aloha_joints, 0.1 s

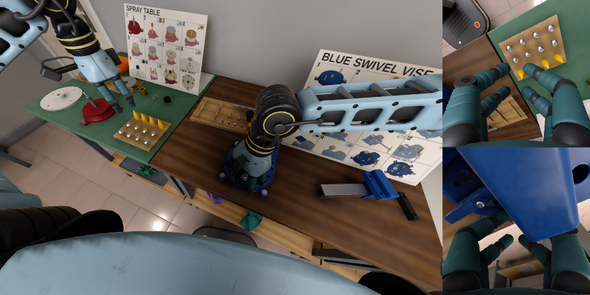R joints 111 28 -101 125 -66 71 44, 284 -10 71, -16 13 -98, -67 -74 1, 17, tips 19 -17 131, 19 16 131, -19 11 129, -19 -12 129. L joints 106 76 -81 111 -77 112 89, 399 350 181, 0 0 -100, 62 79 0, 16, tips 19 17 131, 19 -16 131, -19 -16 131, -19 16 131. Torso joints 616. Base. Camera 123 15 454, 55 10 -83, 19 -98 0
[1.853, 1.335, -1.408, 1.931, -1.343, 1.949, 1.552, 0.14, 0.019, 0.017, 0.131, 0.019, -0.016, 0.131, -0.019, -0.016, 0.131, -0.019, 0.016, 0.131, 1.929, 0.492, -1.763, 2.187, -1.161, 1.239, 0.768, 0.15, 0.019, -0.017, 0.131, 0.019, 0.016, 0.131, -0.019, 0.011, 0.129, -0.019, -0.012, 0.129, 0.616, 0.000, 0.000, 0.000]

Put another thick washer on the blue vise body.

[1.852, 1.335, -1.408, 1.931, -1.343, 1.949, 1.552, 0.14, 0.019, 0.016, 0.131, 0.019, -0.016, 0.131, -0.019, -0.016, 0.131, -0.019, 0.016, 0.131, 1.927, 0.492, -1.766, 2.189, -1.165, 1.235, 0.770, 0.02, 0.019, -0.013, 0.130, 0.019, 0.009, 0.129, -0.019, 0.011, 0.129, -0.019, -0.012, 0.129, 0.616, 0.000, 0.000, 0.000]
